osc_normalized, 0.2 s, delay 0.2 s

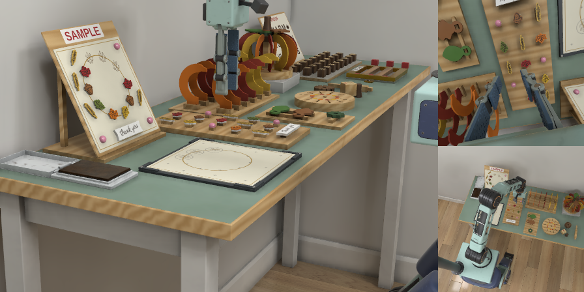R 552 -147 96, 0 0 -100, -6 100 0, 44. Base. Camera -104 1221 401, 42 -86 -28, -90 -45 2

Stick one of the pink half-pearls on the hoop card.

[0.060, -0.029, -0.065, -0.009, -0.002, -0.017, 0.37, 0.000, 0.000, 0.000]
